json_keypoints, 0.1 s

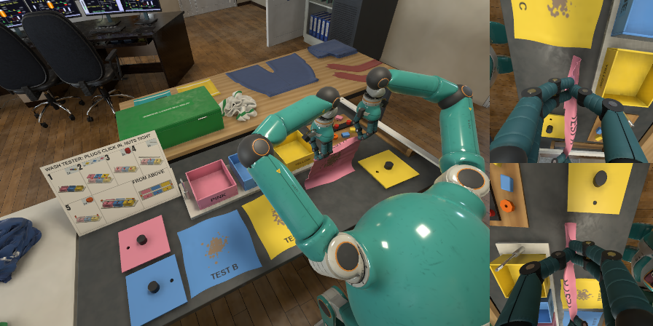R 438 -182 198, -1 0 -100, -100 -5 1, 0, tips 0 -3 142, 12 5 144, -12 6 144. L 431 25 198, 0 -1 -100, 100 6 0, 0, tips 0 5 142, 12 -4 144, -12 -6 144. Base. Camera -79 500 850, 66 -24 -71, -42 -90 -9
{"right": {"points": [439.0, -182.2, 318.1, 448.0, -182.0, 198.0, 428.1, -183.0, 198.1], "thumb": [0.0, -3.4, 141.5], "index": [11.5, 4.6, 144.0], "middle": [-11.5, 5.5, 143.8]}, "left": {"points": [430.5, 26.1, 317.7, 440.6, 26.1, 197.7, 420.7, 24.8, 197.7], "thumb": [0.0, 4.8, 142.4], "index": [11.5, -3.7, 143.8], "middle": [-11.5, -6.2, 144.4]}, "base": [0.0, 0.0, 0.000]}

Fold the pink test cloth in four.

{"right": {"points": [423.3, -182.4, 338.4, 432.2, -182.3, 218.3, 412.2, -183.2, 218.5], "thumb": [0.0, 22.4, 122.6], "index": [11.5, -17.2, 131.0], "middle": [-11.5, -16.4, 130.9]}, "left": {"points": [417.6, 25.9, 337.5, 426.8, 26.1, 217.5, 406.8, 25.2, 217.6], "thumb": [0.0, -23.0, 122.5], "index": [11.5, 18.0, 130.8], "middle": [-11.5, 17.5, 131.3]}}
